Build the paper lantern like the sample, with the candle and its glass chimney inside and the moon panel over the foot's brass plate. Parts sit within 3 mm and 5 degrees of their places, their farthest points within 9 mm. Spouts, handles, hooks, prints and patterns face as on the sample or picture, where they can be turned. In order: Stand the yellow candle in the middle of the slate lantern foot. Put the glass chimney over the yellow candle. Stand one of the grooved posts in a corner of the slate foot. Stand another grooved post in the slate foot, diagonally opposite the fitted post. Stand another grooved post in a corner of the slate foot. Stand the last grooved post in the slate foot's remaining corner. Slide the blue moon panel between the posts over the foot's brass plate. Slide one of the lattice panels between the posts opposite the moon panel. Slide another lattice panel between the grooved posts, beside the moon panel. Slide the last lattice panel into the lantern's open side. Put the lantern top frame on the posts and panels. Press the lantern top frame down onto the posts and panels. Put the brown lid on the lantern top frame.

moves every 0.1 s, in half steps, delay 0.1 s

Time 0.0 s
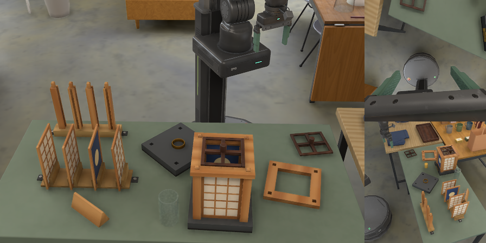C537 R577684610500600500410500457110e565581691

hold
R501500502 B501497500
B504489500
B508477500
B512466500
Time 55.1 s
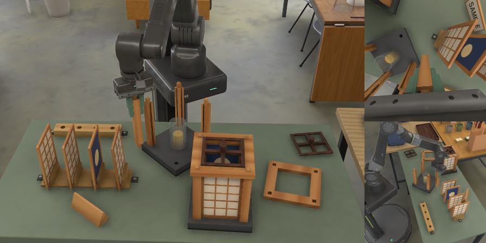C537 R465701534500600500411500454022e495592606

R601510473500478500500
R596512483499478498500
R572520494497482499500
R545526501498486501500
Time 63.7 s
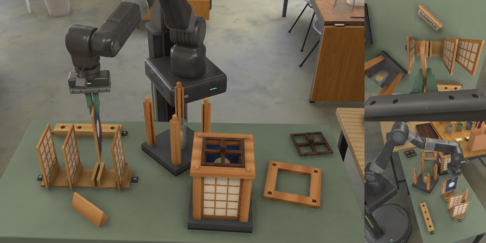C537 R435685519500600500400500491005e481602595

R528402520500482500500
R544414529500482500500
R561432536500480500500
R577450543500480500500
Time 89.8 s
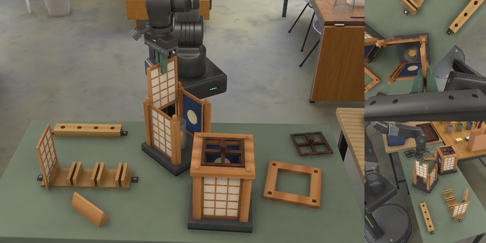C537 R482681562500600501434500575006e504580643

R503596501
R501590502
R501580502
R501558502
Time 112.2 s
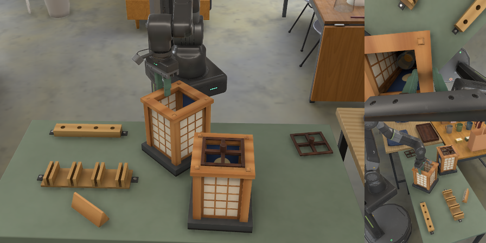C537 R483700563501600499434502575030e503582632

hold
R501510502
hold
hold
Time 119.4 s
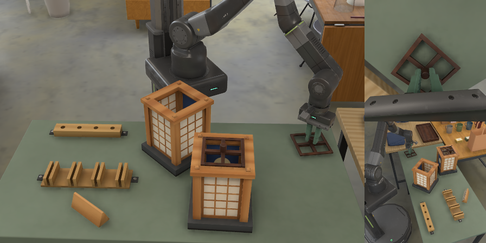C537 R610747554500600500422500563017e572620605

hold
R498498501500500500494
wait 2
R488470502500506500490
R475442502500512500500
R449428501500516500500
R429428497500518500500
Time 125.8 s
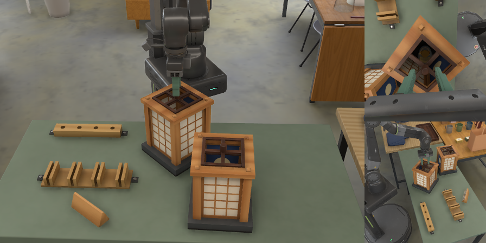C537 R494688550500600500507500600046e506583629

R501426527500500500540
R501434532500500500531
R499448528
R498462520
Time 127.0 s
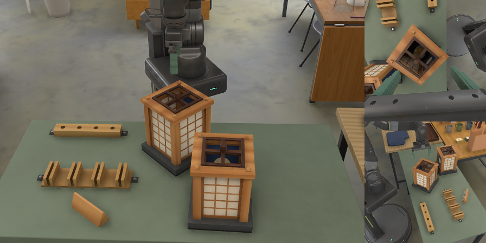C537 R494669558500600500507500600110e505580644

hold
hold
hold
hold
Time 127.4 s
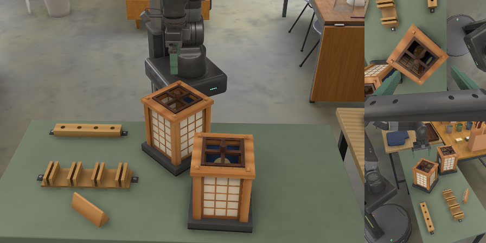C537 R494669558500600500507500600110e505580644

done
